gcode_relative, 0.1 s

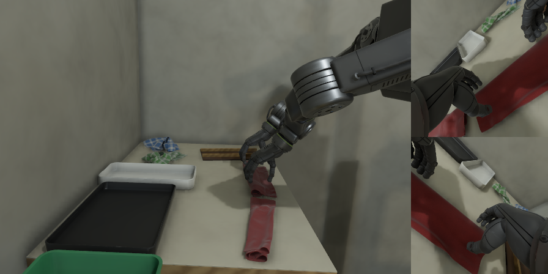R 409 -313 40, 0 3 -100, 100 3 0, 46, tips 13 10 104, 18 69 105, 3 69 105, -10 69 102, -23 72 92. L 405 -150 41, 1 -3 -100, -100 0 -1, 46, tips 13 -10 104, 18 -69 105, 3 -69 106, -10 -69 102, -23 -71 91. Base. Camera 529 714 373, 5 -97 -24, -100 -6 2

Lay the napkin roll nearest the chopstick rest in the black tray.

T1 G91 G1 X0.0 Y0.0 Z0.0 A0.0 B0.0 C0.0 S46.6
T2 G91 G1 X0.4 Y0.8 Z-0.3 A0.2 B0.5 C0.5 S46.5
